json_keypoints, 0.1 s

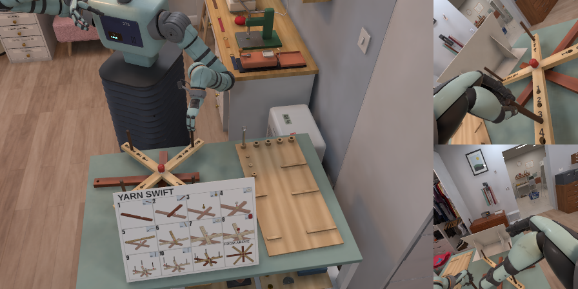R 342 72 499, -2 91 -42, 100 4 4, 81, tips 13 -10 103, 18 89 104, 3 90 105. L 399 455 156, 14 2 -99, -96 -24 -14, 4, tips 13 -30 104, 20 -49 105, 5 -44 105. Base. Camera 1385 941 1185, -65 -26 -72, -36 93 -1
{"right": {"points": [344.0, -36.9, 548.7, 291.8, 70.4, 496.7, 392.3, 74.0, 500.7], "thumb": [12.6, -10.3, 103.3], "index": [17.8, 89.0, 104.3], "middle": [3.4, 89.6, 105.3]}, "left": {"points": [382.2, 452.7, 275.0, 387.8, 452.4, 154.5, 410.5, 458.0, 157.9], "thumb": [12.8, -30.3, 104.2], "index": [20.2, -48.8, 105.4], "middle": [5.1, -44.3, 105.0]}, "base": [0.0, 0.0, 0.000]}

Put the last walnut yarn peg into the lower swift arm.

{"right": {"points": [343.9, -36.8, 548.7, 291.8, 70.5, 496.7, 392.3, 74.1, 500.7]}, "left": {"points": [382.7, 453.3, 274.0, 390.1, 453.5, 153.8, 409.3, 458.2, 156.6], "thumb": [12.8, -31.3, 104.2], "index": [20.2, -47.9, 105.4], "middle": [5.2, -44.2, 105.0]}}
